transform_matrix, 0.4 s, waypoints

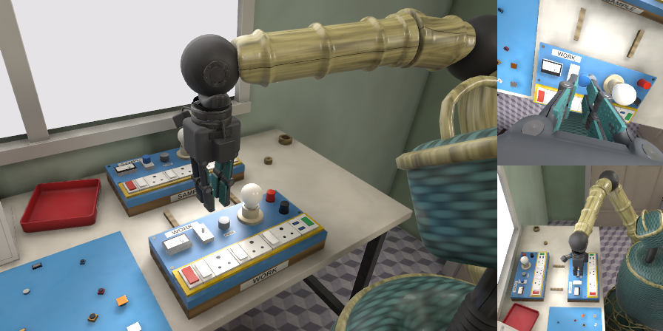R 407 214 142, 0 -1 -100, 26 -97 1, 18. Camera -81 334 509, 80 -30 -52, -32 -94 5
matrix: 0.966 0.257 0.005 0.407 0.257 -0.966 -0.012 0.214 0.001 0.013 -1.000 0.142; gripper: 0.018

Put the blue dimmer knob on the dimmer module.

matrix: 0.964 0.266 0.002 0.388 0.266 -0.964 -0.004 0.227 0.001 0.004 -1.000 0.102; gripper: 0.010
